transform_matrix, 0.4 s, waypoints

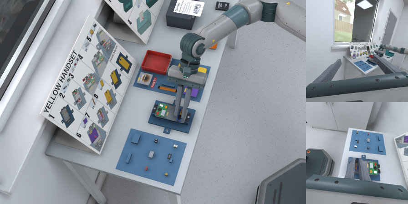R 644 -89 69, 6 61 -79, 100 -9 0, 15. L 472 463 287, 72 -69 -7, -66 -71 27, 128. Base. Camera 444 546 1407, 20 -43 -88, -96 -26 -10
right matrix: 0.070 0.996 0.058 0.644 0.787 -0.091 0.610 -0.089 0.612 0.003 -0.791 0.069; gripper: 0.015
left matrix: 0.235 -0.655 0.718 0.472 0.147 -0.706 -0.693 0.463 0.961 0.269 -0.070 0.287; gripper: 0.128
base: 0.000 0.000 0.000

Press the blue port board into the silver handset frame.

right matrix: 0.050 0.998 0.032 0.638 0.792 -0.059 0.608 -0.096 0.608 -0.005 -0.794 0.060; gripper: 0.007
left matrix: 0.235 -0.655 0.718 0.472 0.146 -0.707 -0.692 0.464 0.961 0.267 -0.070 0.287
